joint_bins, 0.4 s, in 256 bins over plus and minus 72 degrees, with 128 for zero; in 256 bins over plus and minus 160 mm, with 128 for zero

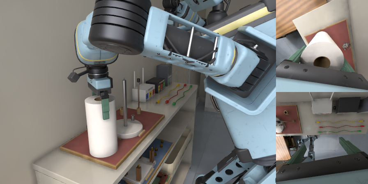R joints 170 77 -105 121 -59 115 -131, 324 -380 365, 0 0 -100, 0 -100 0, 110. L joints 143 43 -119 109 106 -75 103, 477 217 173, -1 -1 -100, 69 -72 0, 96. Torso joints 415. Base. Camera 168 808 446, 27 -91 -30, -96 -28 -1

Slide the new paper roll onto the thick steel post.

128 128 128 128 128 128 128 255 133 129 132 127 133 121 127 209 128 128 128 128
